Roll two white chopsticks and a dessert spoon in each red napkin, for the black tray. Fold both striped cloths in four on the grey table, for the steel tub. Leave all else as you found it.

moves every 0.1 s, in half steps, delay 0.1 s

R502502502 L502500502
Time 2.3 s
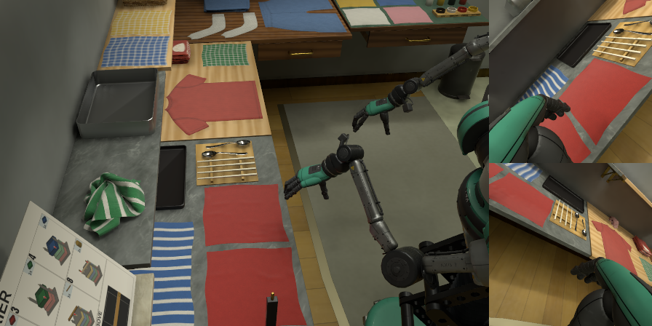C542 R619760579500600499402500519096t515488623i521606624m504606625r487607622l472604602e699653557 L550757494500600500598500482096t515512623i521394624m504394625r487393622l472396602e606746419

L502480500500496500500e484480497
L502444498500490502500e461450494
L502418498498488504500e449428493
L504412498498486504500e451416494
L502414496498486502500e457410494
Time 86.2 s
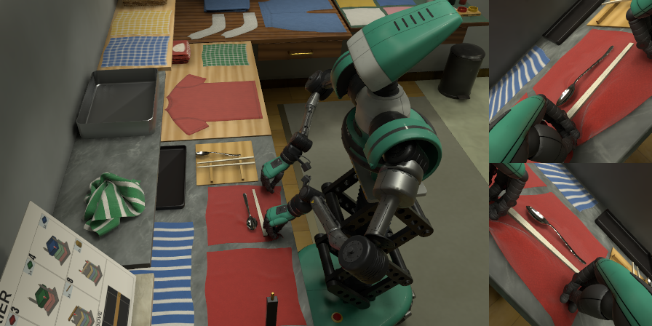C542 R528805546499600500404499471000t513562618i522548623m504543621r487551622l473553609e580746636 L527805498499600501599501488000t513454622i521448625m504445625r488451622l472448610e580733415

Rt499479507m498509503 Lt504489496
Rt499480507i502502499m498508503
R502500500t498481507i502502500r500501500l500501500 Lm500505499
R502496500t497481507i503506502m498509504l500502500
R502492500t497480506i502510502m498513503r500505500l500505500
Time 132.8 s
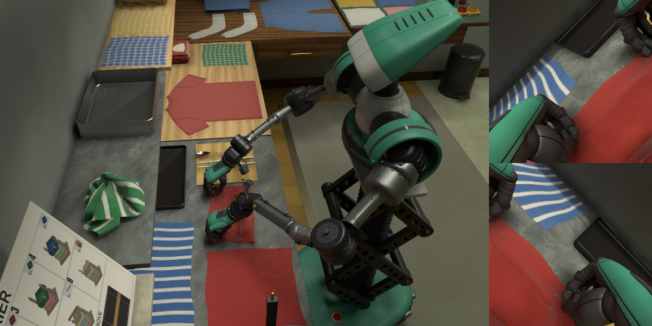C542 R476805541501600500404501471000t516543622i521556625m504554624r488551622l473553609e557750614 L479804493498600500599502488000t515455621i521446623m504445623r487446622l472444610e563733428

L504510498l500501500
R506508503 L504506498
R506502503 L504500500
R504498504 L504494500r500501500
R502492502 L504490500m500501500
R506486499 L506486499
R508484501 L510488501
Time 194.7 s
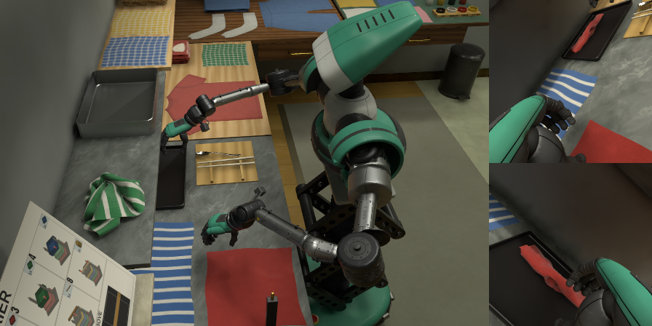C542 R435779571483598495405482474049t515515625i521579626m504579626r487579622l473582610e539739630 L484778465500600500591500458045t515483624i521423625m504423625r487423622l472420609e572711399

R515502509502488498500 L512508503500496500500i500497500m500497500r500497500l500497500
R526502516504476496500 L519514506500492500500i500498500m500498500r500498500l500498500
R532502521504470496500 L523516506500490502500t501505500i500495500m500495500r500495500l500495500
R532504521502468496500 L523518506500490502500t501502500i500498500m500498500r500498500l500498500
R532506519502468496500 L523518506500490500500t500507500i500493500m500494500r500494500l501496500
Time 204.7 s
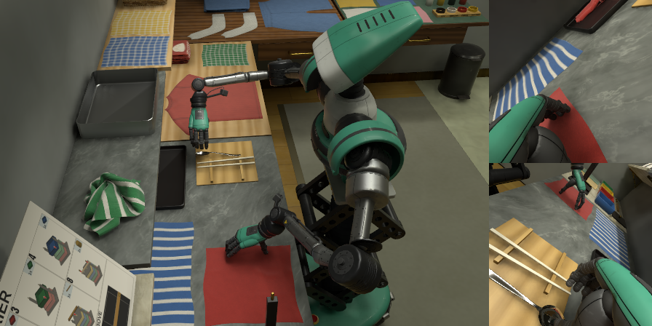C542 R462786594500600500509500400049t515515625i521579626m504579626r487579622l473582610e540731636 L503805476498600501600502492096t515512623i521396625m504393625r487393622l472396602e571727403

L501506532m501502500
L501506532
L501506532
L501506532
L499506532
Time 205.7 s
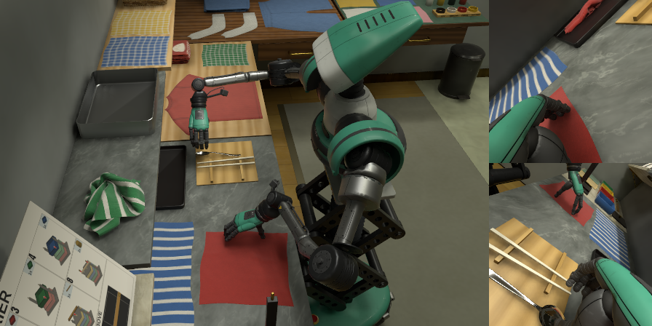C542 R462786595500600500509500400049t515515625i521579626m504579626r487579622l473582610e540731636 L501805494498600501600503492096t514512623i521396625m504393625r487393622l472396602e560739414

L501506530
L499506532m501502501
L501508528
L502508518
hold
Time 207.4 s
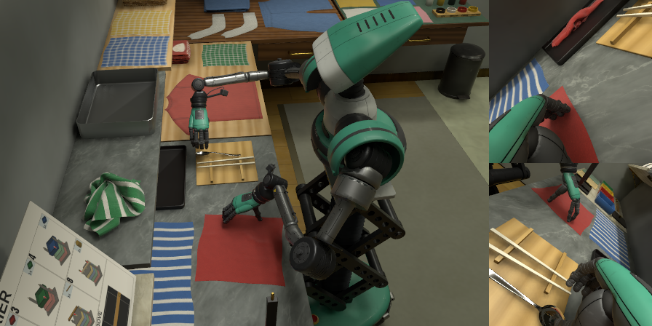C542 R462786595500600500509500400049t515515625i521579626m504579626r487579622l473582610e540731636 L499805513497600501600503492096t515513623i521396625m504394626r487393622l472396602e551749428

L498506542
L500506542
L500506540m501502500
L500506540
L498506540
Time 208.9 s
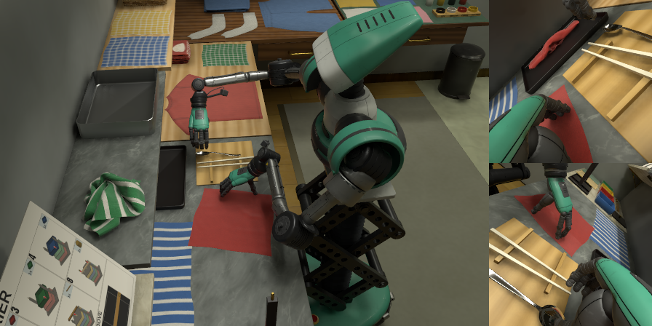C542 R462786595500600500509500400049t515515625i521579626m504579626r487579622l473582610e540731636 L495805545498600500600502491096t515512623i521396625m504393625r487393622l472396602e541757458

hold
L502504500t500499500i500501500m501502500r500501500
L502488498t500498501r500506500l500503502
L502470498t500491502i500505501m500505500r500508500l500505503
L500458498t500496501i500500499r500503500l500503502
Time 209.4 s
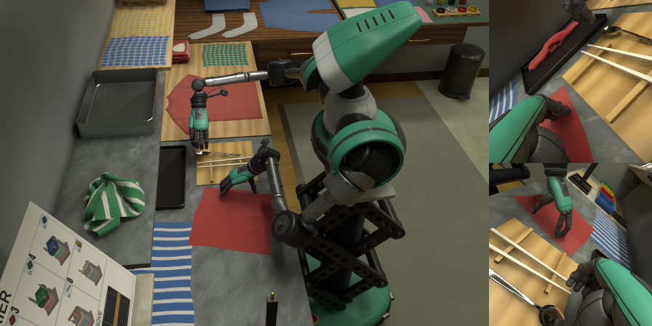C542 R462786595500600500509500400049t515515625i521579626m504579626r487579622l473582610e540731636 L495803545499600500600501491096t515511623i521400626m505395625r487397622l472397603e541757458

L503458494t500493502i500497499m499500500r500502500l500502501
L507462471500502500500t500498500m500501500r500502500l500501501e489484471
L511468447500504500500t500496500i500500499m500505500r500505500l500504502e497482444
L514470434500504500500i500504499m500510500r500505500l500504502e506482433
L516470432500504500500t500497500i500505499m500506500r500505500l500503501e512480433
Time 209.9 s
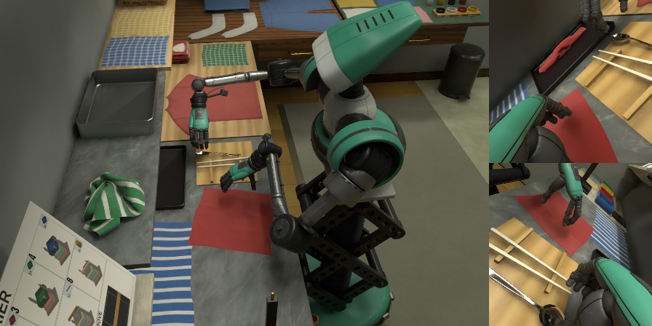C542 R462787595500600500509500400049t515515625i521579626m504579626r487579622l473582610e540731636 L496792538499600500599501490086t515503625i521404627m504400625r487403622l472402606e539754452

L516470432500506500500t500497500m500505500r500505500l500504502
L514470432t500494500i500506499m500505500r500505500l500505502
L514470432498504498500t500491500i500502500r500505500l500505502
L514472432498506498500t500490500i500504500m500507500r500505500
L512480431t500497500i500503500r500505500l500505500
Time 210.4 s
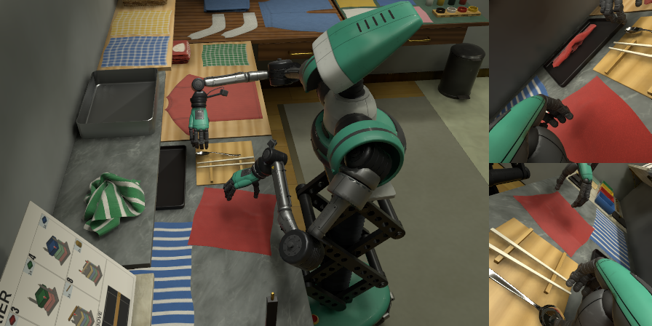C542 R462786595500600500509500400049t515515625i521579626m504579626r487579622l473582610e540731636 L499784519499600500599501485070t515495625i521411626m504409625r488410622l472410609e545748434

L512490429500504500500t500496500i500505500m500507500r500505500l500503500e534462433
L511496427500504500500i500508500m500505500r500505500l500503499e540456432
L509496427500504500500t500495500i500505500m500505500r500505500l500504500
L509496427t500492500m500505500r500505500l500505500
L509496427500504500500t500495500i501505500m500505500r500505500l500506500
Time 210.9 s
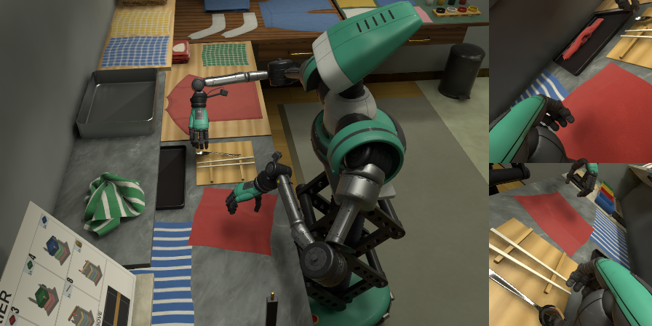C542 R462786595500600500509500400049t515515625i521579626m504579626r487579622l473582610e540731636 L501781500499600500598501481055t515488625i520419626m504418625r488418622l472417609e556738415

L509496427t500496500m500505500r500505500l500505500
L509494427500504500500t500497500i500506500m500505500r500505500l500505500
L511496427t500496500i500507500m500505500r500505500l500505500
L510496431500502498500t500496500i500506500m500505500r500505500l500505500
L506498457t500495500m500505500r500505500
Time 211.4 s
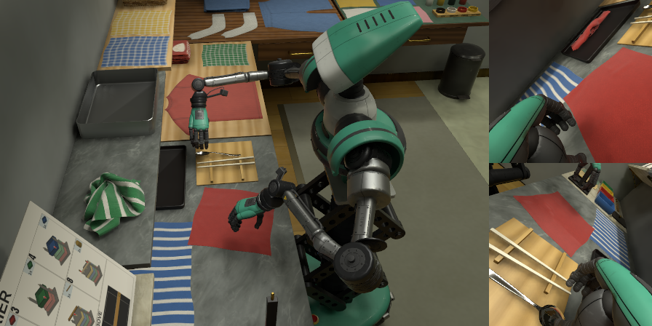C542 R462786595500600500509500400049t515515625i521579626m504579626r487579622l473582610e540731636 L503779480499600501598501478040t515482625i521427626m504426626r488425622l472425609e573722401

L503500484t500499500i500502500m500501500
Lt500494499i500504499m500502500
Lt500497500i500501500
R502504502t500499500i500501500m500501500r500501500l500501500
R499520506500504502500 Li500498500
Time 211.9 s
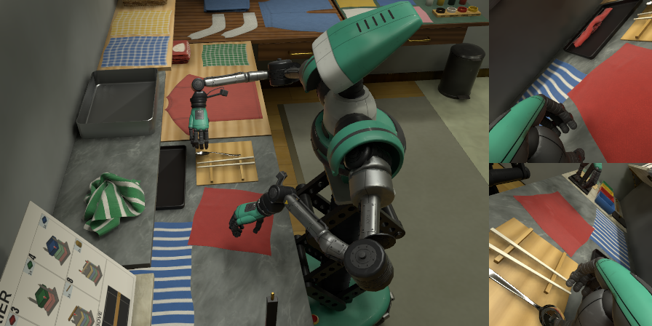C542 R462787595500600500509500400049t515515625i521579626m504579626r487579622l473582610e540731636 L503778476500600501598500478030t515476625i521431626m504430625r488430622l472428609e577717399

R495538511500508502500r500502500
R493550513502510500500i500501500
R493548513502508500500e475514472
R499530506500506502500
L504502500
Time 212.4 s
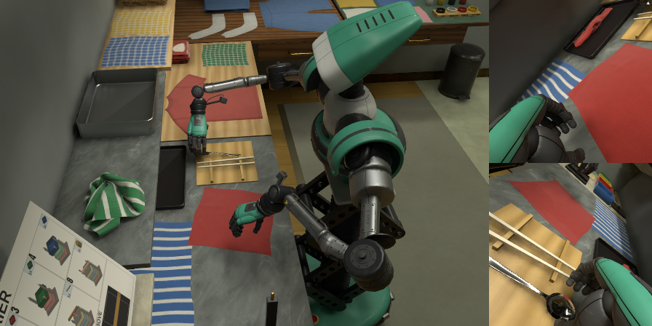C542 R459797597500600501502500400051t515514625i521580626m504580626r487581622l473583610e539734634 L503778476500600501598500478031t515476625i521430625m504430625r488430622l472428609e577717399

hold
R504500502500500500500
R504500502
hold
hold
R504506500
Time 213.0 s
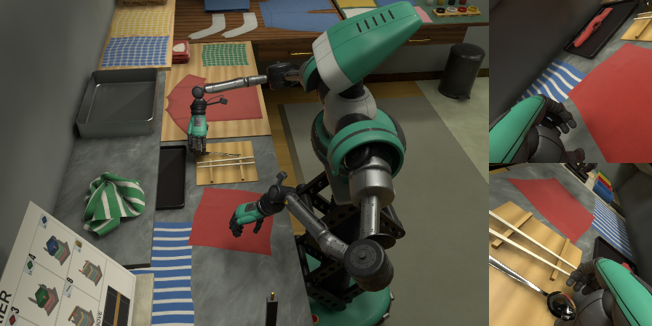C542 R459797597500600500502500400051t515514625i521580626m504580626r487581622l473583610e539734634 L503778476500600501598500478031t515476625i521430625m504430625r488430622l472428609e577717399

R504510500
R504512500
R504512502
R504514500
R506512499
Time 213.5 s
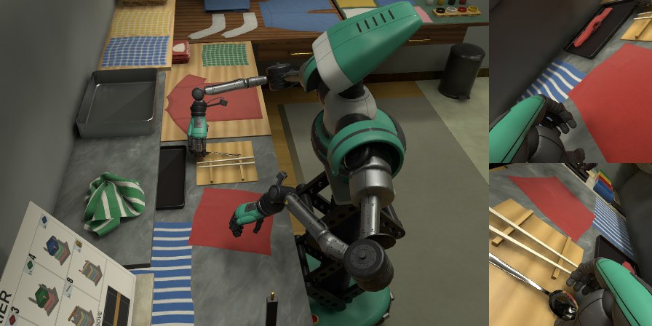C542 R459799597500600500502500400051t515514625i521580626m504580626r487581622l473583610e539735633 L503778476500600501598500478031t515476625i521430625m504430625r488430622l472428609e577717399

R506512499
R504512502
R504512500
R504508500
hold
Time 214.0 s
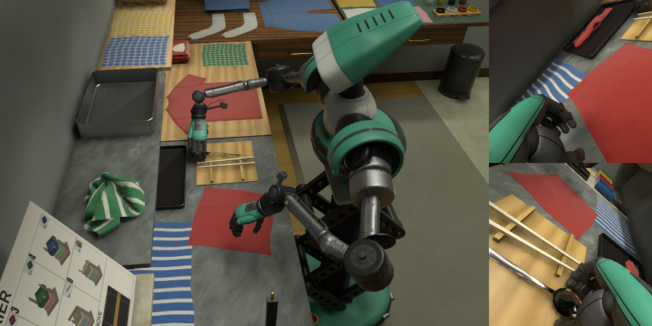C542 R459802597500600500502500400051t515514625i521580626m504580626r487581622l473583610e539736632 L503778476500600501598500478031t515476625i521430625m504430625r488430622l472428609e577717399

hold
Rt500501500i500499500m500499500r500499500l500501500
Rt501503500r500498500l500498500
Rt501508499i500496499m500498499r500495500l500495500
Rt501500500i500499500m500499500l500496500
Rt500504500i500497500m500498500l500497500
Rt500499500m500498500l500499500
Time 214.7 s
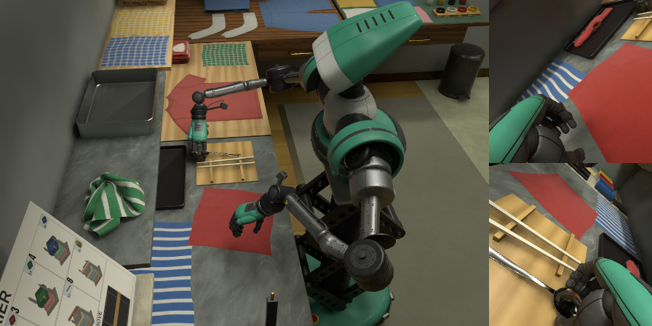C542 R459802597500600500502500400044t515519624i521578625m504578625r487577622l473579610e539736632 L503778476500600501598500478031t515476625i521430625m504430625r488430622l472428609e577717399

Rt500503500m500499500r500498500l500497500
Rt500508499i500496500m500498500
Rt499500500i500499500m499500500
Rt500504500i500497500m500498500
Rt500498500i500499500m500499500l500501500
Rt500499500i499500500m500498500r500497500l500498500
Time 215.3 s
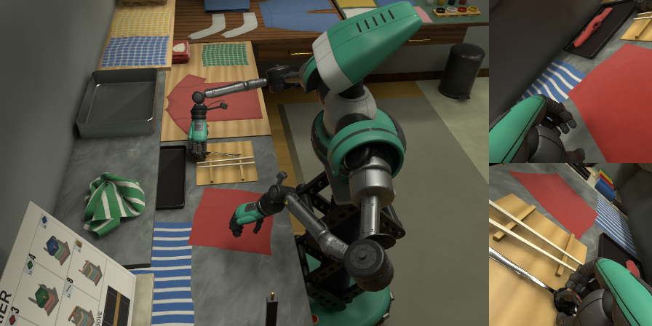C542 R459802597500600500502500400037t515522624i521574625m504576625r487575622l473576610e539736632 L503778476500600501598500478031t515476625i521430625m504430625r488430622l472428609e577717399

Rt500503500i500498500
Rt500501500m500498500l500499500
Rt500502500m500499500l500499500
Rt500506499i500496500m500497500
Rt499500500i500499500m501500500r500498500l500497500
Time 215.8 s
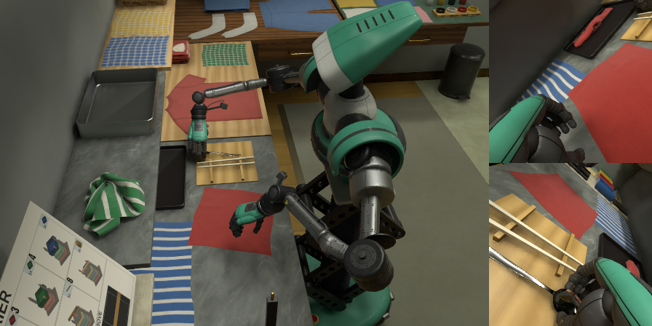C542 R459802597500600500502500400033t515525624i521571625m504573625r487572622l473574610e539736632 L503778476500600501598500478031t515476625i521430625m504430625r488430622l472428609e577717399

Rt500505499i500497499m500498499
Rt501508498i500495499m500497499
Rt501511498i500494499
Rt500496501i500502501m500500501r500499500l500499500
Rt500498501i500501500r500497500l500497500
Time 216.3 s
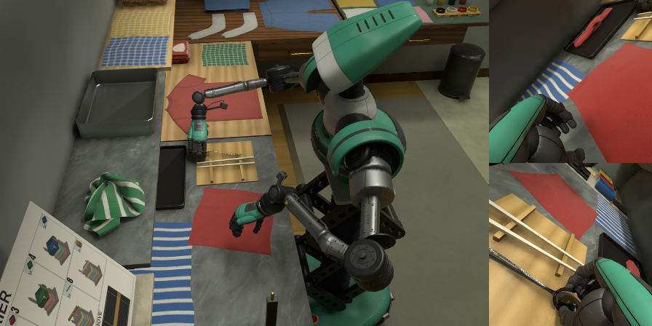C542 R459803597500600500502500400020t516533623i521566625m504570624r487570622l473572610e539736632 L503778476500600501598500478031t515476625i521430625m504430625r488430622l472428609e577717399

Rt500503499i500498499m500498500
Rt501510497i500494498
Rt500497501i500499501m500498500
Rt499496501i500503501m500501500
Rt500499501i500501501m500499500
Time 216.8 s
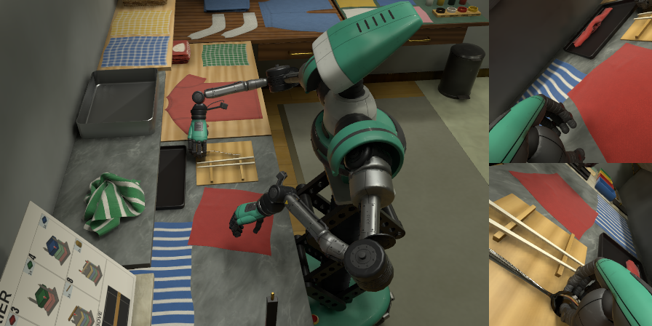C542 R459802597500600500502500400022t515531623i521566625m504569625r487567622l473569610e539736632 L503778476500600501598500478031t515476625i521430625m504430625r488430622l472428609e577717399

R506500499t500496501i500501500m500498500
Ri500499500
R504500500
Rt499500500r500498500l499498500
Rt500501500r500497500l499497500
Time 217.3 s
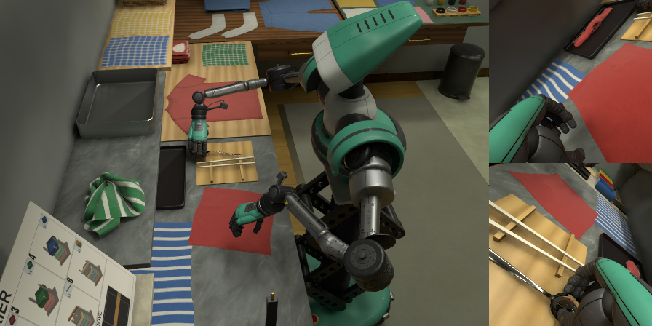C542 R459802597500600500502500400024t515528624i521566625m504567625r487567622l473569610e539736632 L503778476500600501598500478031t515476625i521430625m504430625r488430622l472428609e577717399

Rt500505499i500498500m500499500
Rt501510498i500496499m500498500
Rt501513496i500493498m500497499
Rt501511497m500497499
Rt499494502i500503501m500500501
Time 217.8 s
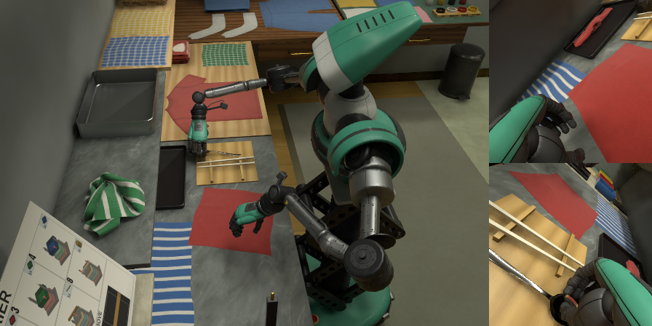C542 R459802597500600500502500400009t516539622i521561624m504565624r487564621l472566610e539736632 L503778476500600501598500478031t515476625i521430625m504430625r488430622l472428609e577717399

Rt499491503i500505502m500501501
Rt499497501i500501501m500499500r500498500l500497500
Rt500498501i500498500m500497500
Rt500501500i500499500m500499500r500498500
Rt500497501
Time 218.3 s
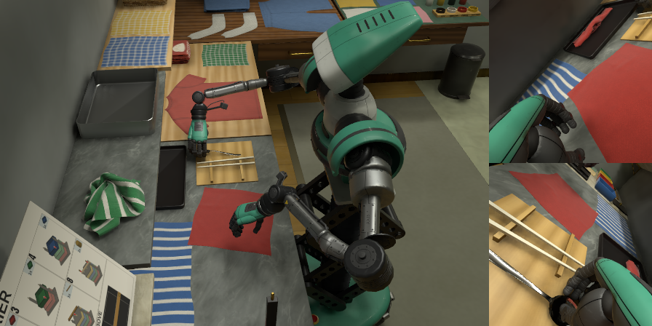C542 R459802597500600500502500400013t515534624i521562625m504563625r487562621l472564610e539736632 L503778476500600501598500478031t515476625i521430625m504430625r488430622l472428609e577717399

Rt500500501i499500500m500499500r500497500l500498500
Rt500505499i500497500
Rt500502500m500497500
Rt500503499i500499500m500499500
Rt500498501
Rt501500500i500499500
Rt501505498i500496499m500498499
Rt500499500i501500500m500499500
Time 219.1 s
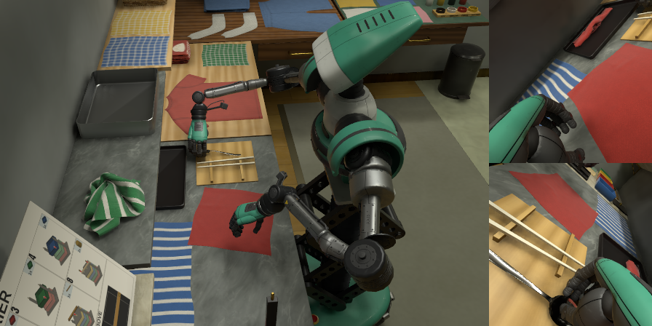C542 R459802597500600500502500400011t515535624i521561625m504561625r487559621l472562610e539736632 L503778476500600501598500478031t515476625i521430625m504430625r488430622l472428609e577717399

Rt499500500i500501500r500498500l500497500
Rt500503500i500499500
Rt499500501i500497501m500497501
Rt500501500i500499500m500499500
Rt499498501m500499500
